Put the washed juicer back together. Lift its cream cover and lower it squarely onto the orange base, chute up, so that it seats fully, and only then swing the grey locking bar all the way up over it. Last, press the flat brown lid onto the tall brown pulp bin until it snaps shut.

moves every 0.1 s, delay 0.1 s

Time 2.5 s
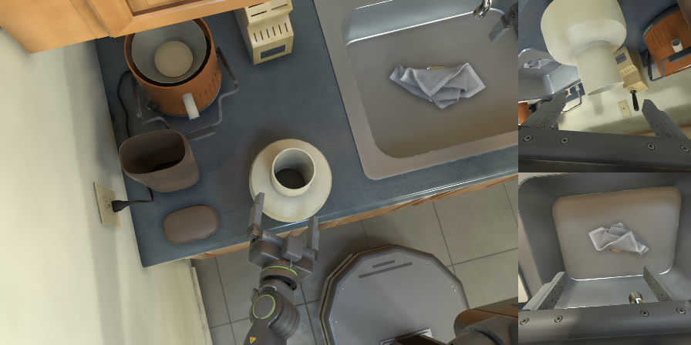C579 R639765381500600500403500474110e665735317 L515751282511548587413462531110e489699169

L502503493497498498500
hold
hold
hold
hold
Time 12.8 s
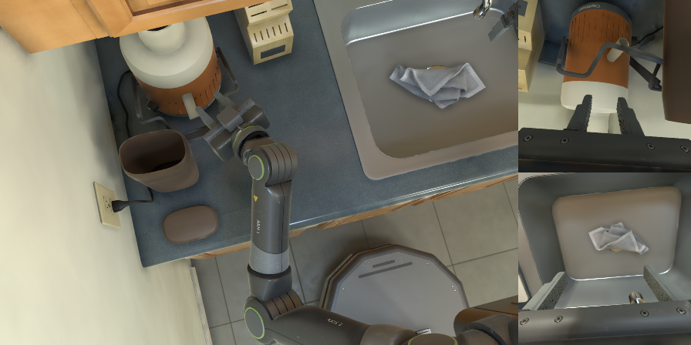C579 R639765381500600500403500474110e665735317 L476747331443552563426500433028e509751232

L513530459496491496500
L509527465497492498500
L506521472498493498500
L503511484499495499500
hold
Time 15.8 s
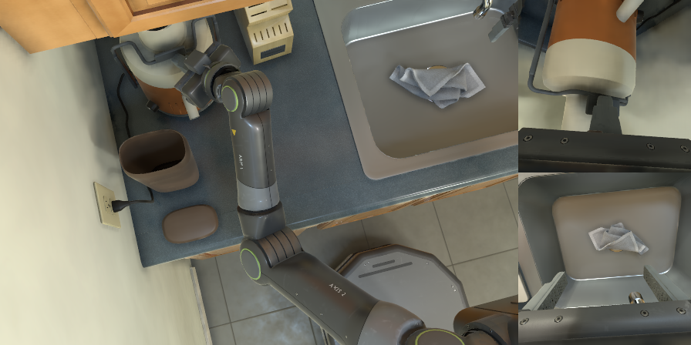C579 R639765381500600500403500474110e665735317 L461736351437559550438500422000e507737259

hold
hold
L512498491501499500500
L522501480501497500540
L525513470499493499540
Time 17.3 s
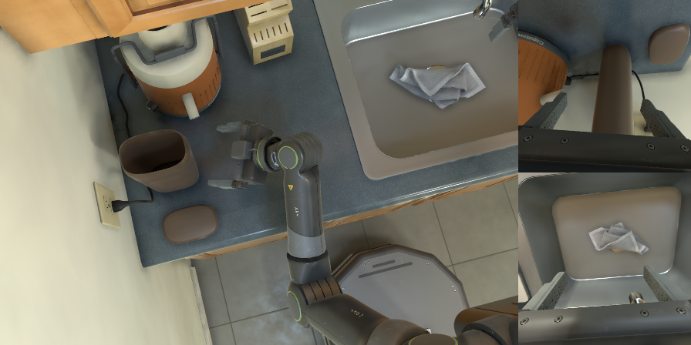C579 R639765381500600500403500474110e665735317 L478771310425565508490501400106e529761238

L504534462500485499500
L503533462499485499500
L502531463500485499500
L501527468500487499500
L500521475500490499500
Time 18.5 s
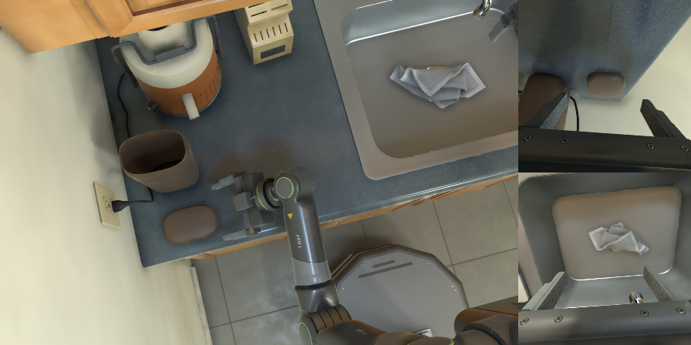C579 R639765381500600500403500474110e665735317 L479794284428567481525500403106e535766223

L476508492499500504500
L470510490499500505500
L470510489499500505500
L476510491499500504500
L483510494499500503500
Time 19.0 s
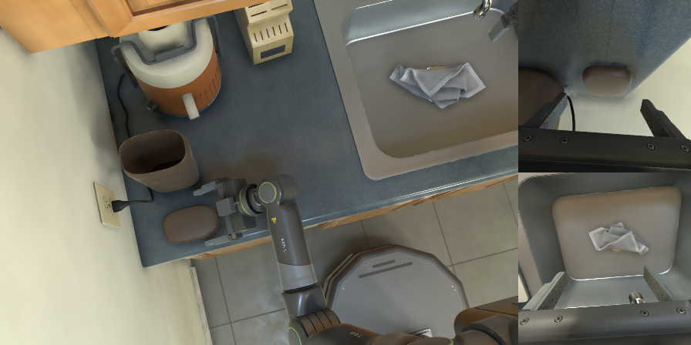C579 R639765381500600500403500474110e665735317 L467798281424562480526500403106e529763221

L488509496500500502500
L493509497
L496509497
L497508498
L498504499
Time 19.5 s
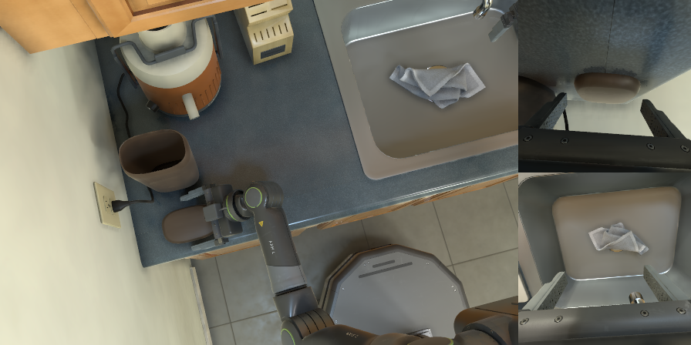C579 R639765381500600500403500474110e665735317 L460804279422559479526500403106e526762221

L500500499
hold
L501499499500500501460
L501499499500500501460
L502499499500500500460
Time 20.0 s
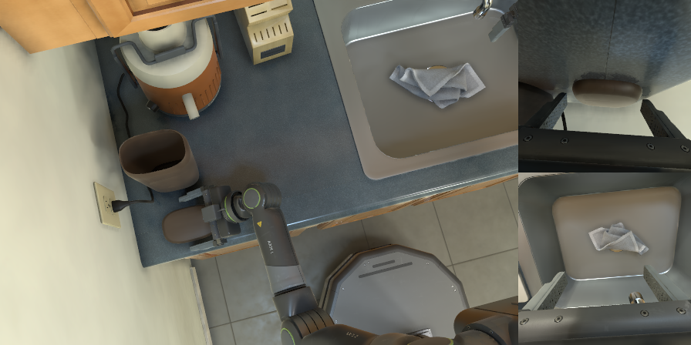C579 R639765381500600500403500474110e665735317 L459806279422559479526500403106e526762221

L502499499500500500460
L501499499500500500460
L501499499500500500490
L501499499500500500490
L501499499500500500490
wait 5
L501484498500501500500
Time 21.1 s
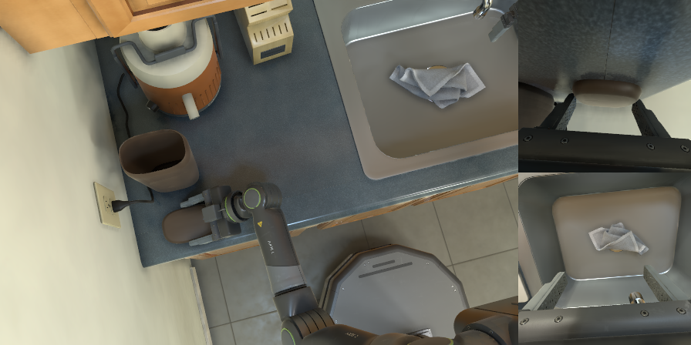C579 R639765381500600500403500474110e665735317 L459806279422559479526500403080e526762221

L500467497500502500500
L499455494500505501500
L499450491500508502500
L498448490500509503500
L497448492500509503500
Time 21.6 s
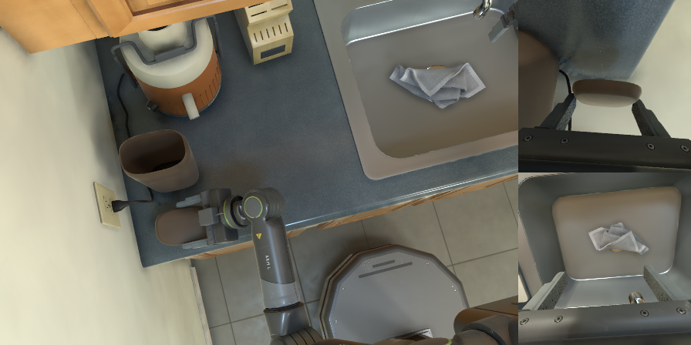C579 R639765381500600500403500474110e665735317 L459785276419558487516501401080e520760213

L497448495500509503500
L497448497500509502500
L497448499500508502500
L497448502500507502500
L496448508500506501500
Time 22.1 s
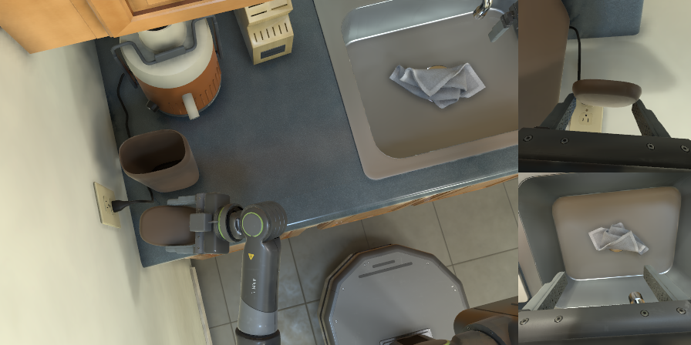C579 R639765381500600500403500474110e665735317 L457757275416554501499501400080e504747203

L495450514500505501500
L493455523500503500500
L492463532500500499500
L492474539500497498500
L492484544500494498500
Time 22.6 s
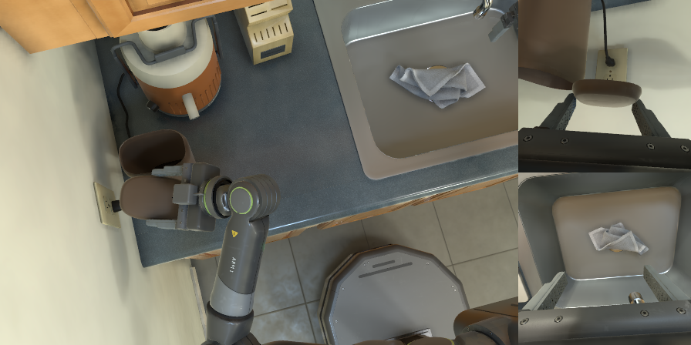C579 R639765381500600500403500474110e665735317 L452733287417555505494501400080e490733215

L493493542500493498500
L496500537500493498500
L498504525500493498500
L499504513500493499500
L500504504500492500500
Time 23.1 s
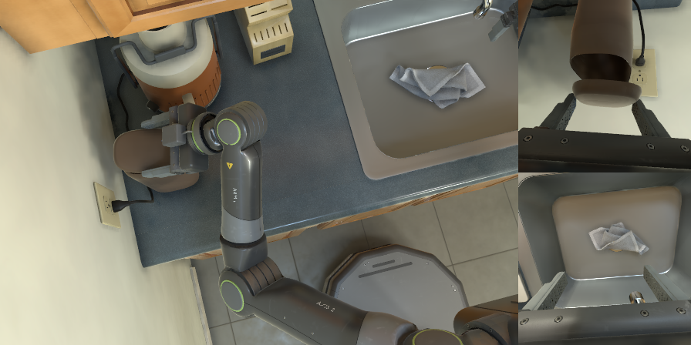C579 R639765381500600500403500474110e665735317 L449732307420559493508500400080e498736245

L502504500500492500500
L502504499500493500500
L502503499500493501500
L501503498500493501500
L502503498500494500500
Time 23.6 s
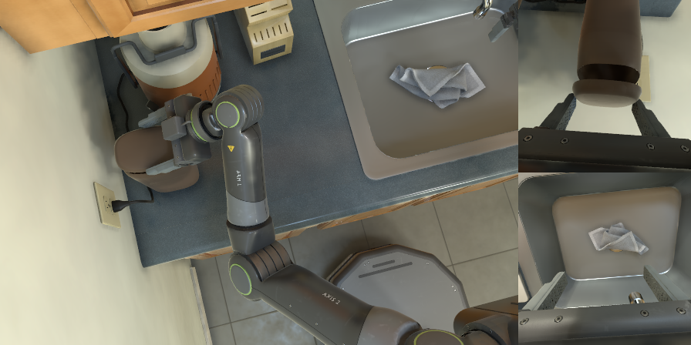C579 R639765381500600500403500474110e665735317 L449735308421559482522500402080e502737253

L502501499500496500500
hold
hold
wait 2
L501501497
L501504496
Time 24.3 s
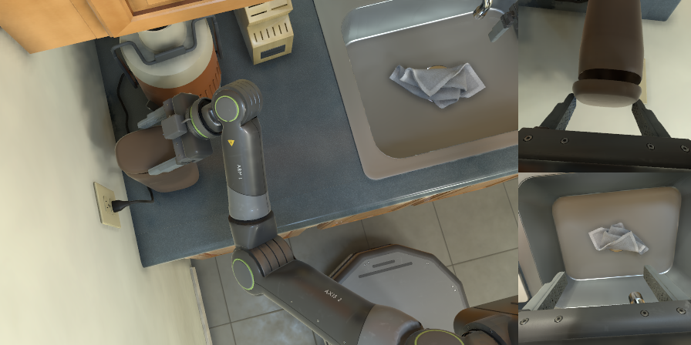C579 R639765381500600500403500474110e665735317 L449736308422559478527500404080e504737255

L501505497
L502504499
L502503499
L501503499
L502505498
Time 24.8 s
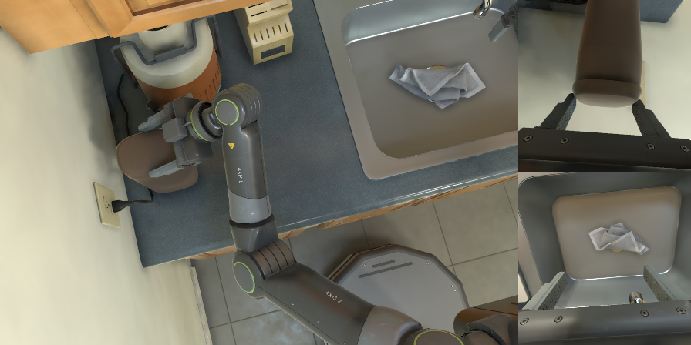C579 R639765381500600500403500474110e665735317 L449738307422559478527500404080e504738253

L502508499
L501511499
L501513499
L501515499
L501516499
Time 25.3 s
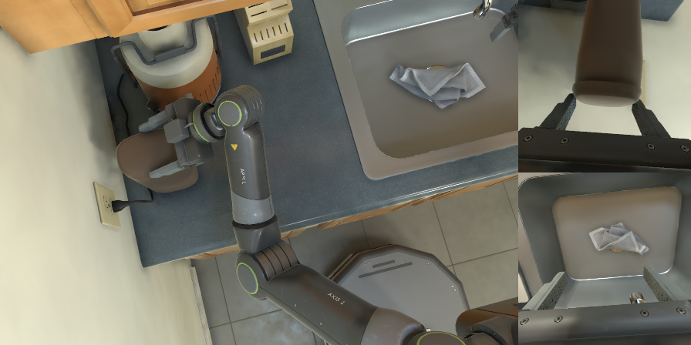C579 R640765381500600500403500474110e665735317 L449739307420556478527501404080e505739253

hold
hold
L501511499
L502506499
L501502499
L501498499
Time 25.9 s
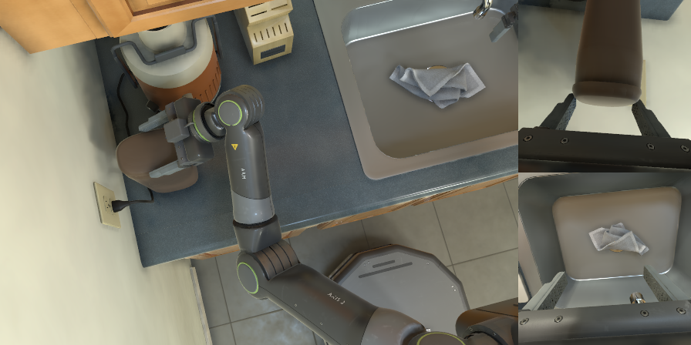C579 R639765381500600500403500474110e665735317 L449739307421557478527500404080e505739254

L502495498
L502493498
hold
hold
hold
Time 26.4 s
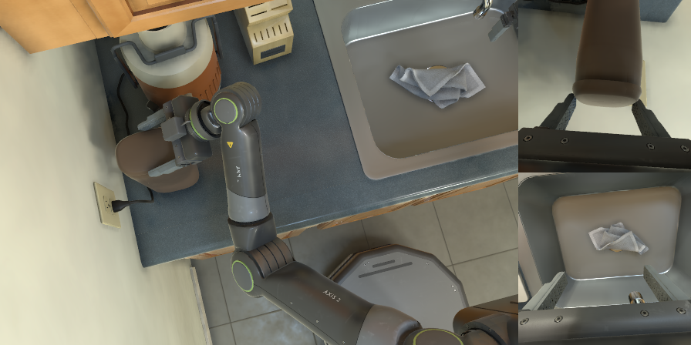C579 R639765381500600500403500474110e665735317 L449738307422559478527499404080e504737254

L502498499
hold
L502500499
L502502499
L502502498
L502501498500500500530
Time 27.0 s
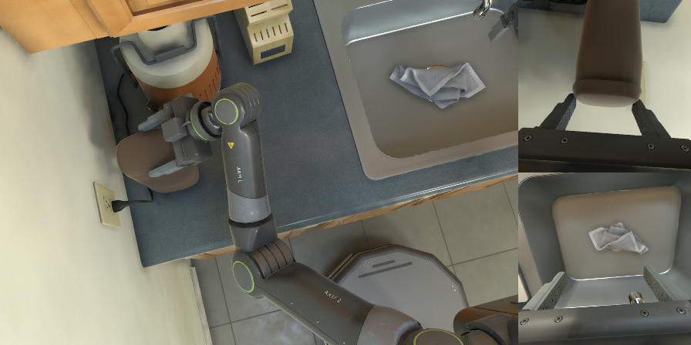C579 R639765381500600500403500474110e665735317 L449738307422559478527500404080e504738254

hold
hold
hold
hold
hold
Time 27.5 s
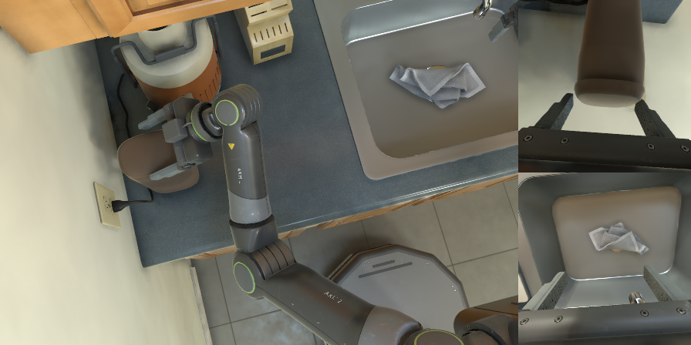C579 R639765381500600500403500474110e665735317 L449739307422559478527500404096e504738253

hold
hold
L503497500500501501500
L509488502500502502500
L517480505500504503500
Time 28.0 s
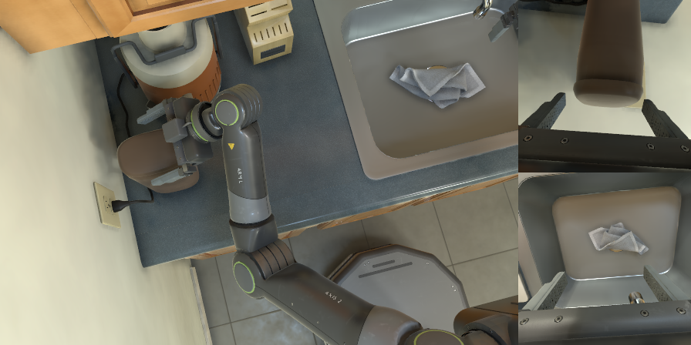C579 R639765381500600500403500474110e665735317 L449739307422559478526500404110e504738253

L523477508500507507500
L527480510499510510500
L534492512498508510500
L541505512498504509500
L541520509499497505500
